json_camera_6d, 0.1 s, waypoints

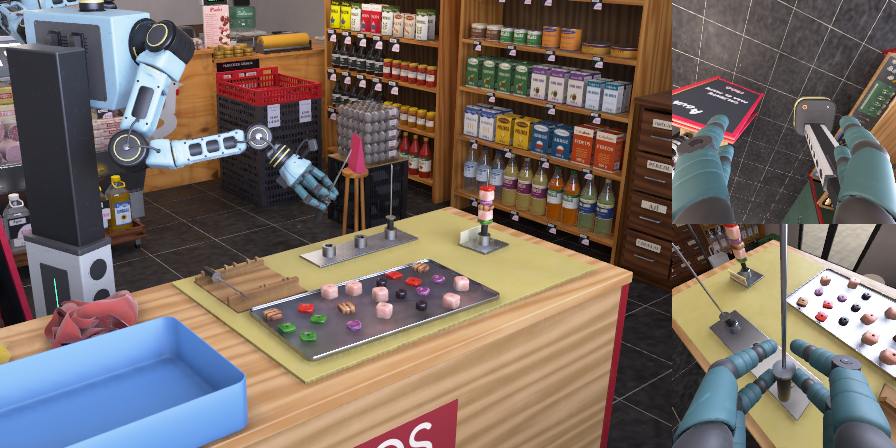R -21 -62 1901, 75 66 9, -19 34 -92, 12, tips 19 -14 131, 19 14 131, -19 15 131, -19 -15 131. L -711 -517 2498, 0 94 34, 85 18 -49, 112, tips 19 66 131, 19 -66 131, -19 -66 131, -19 66 131. Base. Camera 751, 0 -94 -34
{"right": {"position": [-0.021, -0.062, 1.901], "rotation": [0.638, -0.672, -0.375, -0.186, 0.338, -0.922], "gripper": 0.012, "thumb": [0.019, -0.014, 0.131], "index": [0.019, 0.014, 0.131], "middle": [-0.019, 0.015, 0.131], "ring": [-0.019, -0.015, 0.131]}, "left": {"position": [-0.711, -0.517, 2.498], "rotation": [0.526, -0.289, 0.800, 0.851, 0.178, -0.495], "gripper": 0.112, "thumb": [0.019, 0.066, 0.131], "index": [0.019, -0.066, 0.131], "middle": [-0.019, -0.066, 0.131], "ring": [-0.019, 0.066, 0.131]}, "base": [0.000, 0.000, 0.000]}

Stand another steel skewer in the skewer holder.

{"right": {"position": [0.010, -0.067, 1.920], "rotation": [0.506, -0.795, -0.335, -0.073, 0.347, -0.935], "gripper": 0.012, "thumb": [0.019, -0.015, 0.131], "index": [0.019, 0.014, 0.131], "middle": [-0.019, 0.011, 0.130], "ring": [-0.019, -0.010, 0.130]}, "left": {"position": [-0.711, -0.517, 2.497], "rotation": [0.526, -0.290, 0.799, 0.850, 0.178, -0.495], "gripper": 0.112, "thumb": [0.019, 0.066, 0.131], "index": [0.019, -0.066, 0.131], "middle": [-0.019, -0.066, 0.131], "ring": [-0.019, 0.066, 0.131]}, "base": [0.000, 0.000, 0.000]}
